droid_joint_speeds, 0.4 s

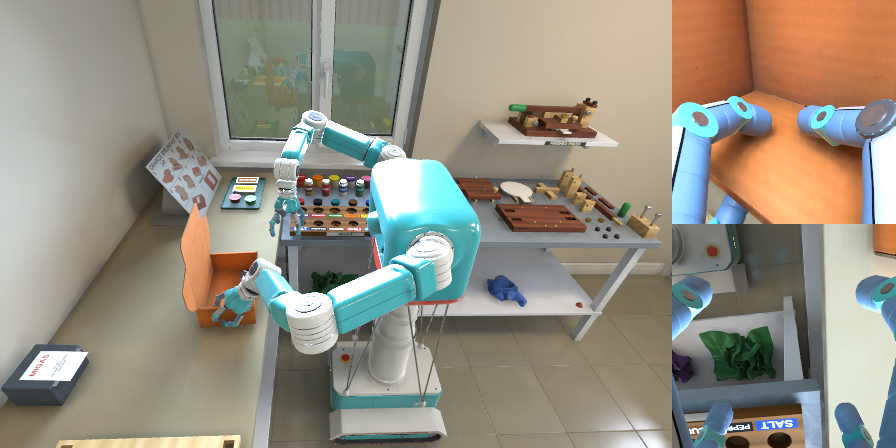R joints 101 49 -83 109 -77 76 -50, 417 -97 150, 1 8 -100, 63 -77 -6, 104, tips 0 -59 123, 59 0 123, 0 58 123, -59 0 123. L joints 80 49 -88 100 -138 64 -47, 595 196 38, 64 4 -77, -50 -74 -45, 22, tips 0 20 120, 19 0 120, 0 -15 119, -16 0 120. Torso joints 365. Base. Camera 331 896 877, -7 -81 -58, -100 4 5

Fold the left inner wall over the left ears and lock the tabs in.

[0.00, 0.00, 0.00, 0.00, 0.00, 0.00, 0.00, 0.17, 0.000, 0.000, 0.000, 0.000, 0.000, 0.000, 0.000, 0.000, 0.000, 0.000, 0.000, 0.000, 0.00, 0.00, 0.00, 0.00, 0.00, 0.00, 0.00, 0.38, 0.000, 0.056, 0.004, 0.055, 0.000, 0.005, 0.000, -0.060, 0.006, -0.060, 0.000, 0.006, 0.000, 0.000, 0.000, 0.000]
